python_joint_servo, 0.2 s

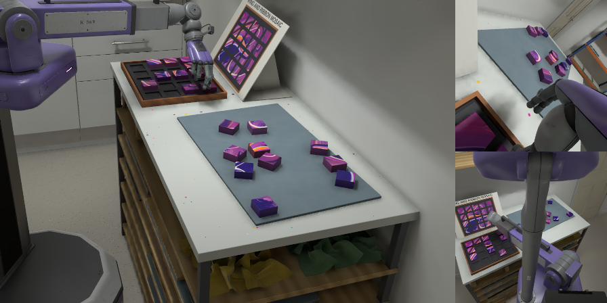R joints -47 85 105 -36 -93 93, 519 342 78, -8 -6 -99, 67 -74 -1, 60, tips 15 10 122, 24 85 123, 6 85 123, -8 31 78, -19 32 70. Torso joints 695. Base. Camera 916 -1380 827, -15 85 -50, 98 20 5
arm.servo_j([-0.817, 1.477, 0.105, -0.630, -1.621, 1.628])
arm.gripper.move(0.060)
arm.move_thumb(0.015, 0.010, 0.122)
arm.move_index(0.024, 0.085, 0.123)
arm.move_middle(0.006, 0.085, 0.123)
arm.move_ring(-0.008, 0.031, 0.078)
arm.move_little(-0.019, 0.032, 0.070)
torso.move(0.695)
base.move(0.000, 0.000, 0.000)

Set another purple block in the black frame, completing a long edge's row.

arm.servo_j([-0.695, 1.472, 0.085, -0.654, -1.479, 1.487])
arm.gripper.move(0.061)
arm.move_index(0.024, 0.084, 0.123)
arm.move_ring(-0.008, 0.031, 0.077)
arm.move_little(-0.018, 0.033, 0.071)
